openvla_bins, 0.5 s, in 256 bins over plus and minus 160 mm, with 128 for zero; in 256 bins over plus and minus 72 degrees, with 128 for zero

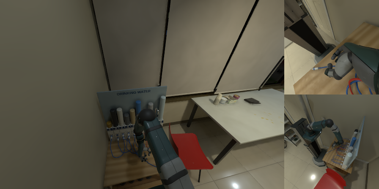R 55 524 787, 75 65 12, -61 75 -27, 8, tips 18 30 106, 18 64 108, 7 43 74. Camera 1775, 0 -84 -54

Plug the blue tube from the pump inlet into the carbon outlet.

134 142 129 118 109 129 24 128 128 128 128 128 128 128 128 128
